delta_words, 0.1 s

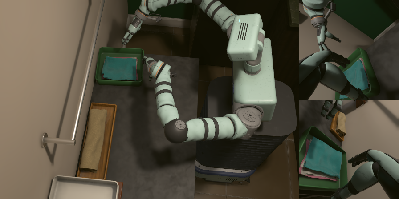R -76 1322 1037, -30 95 0, -54 -17 -82, 79, tips 13 -7 104, 18 85 106, 3 85 105. L 11 1330 852, -23 97 7, 27 13 -95, 79, tips 13 7 104, 18 -85 106, 3 -85 105. Base. Camera 1471, 1 89 46, 100 -2 0

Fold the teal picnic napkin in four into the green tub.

R right 30 up 1 away 8 tipnear 3 cw 6 tipright 2 close 1t500500500i500500500m500500500 L right 15 up 1 near 26 tipaway 2 ccw 4 tipright 1 open 1t500500500i500500500m500500500 B500500500
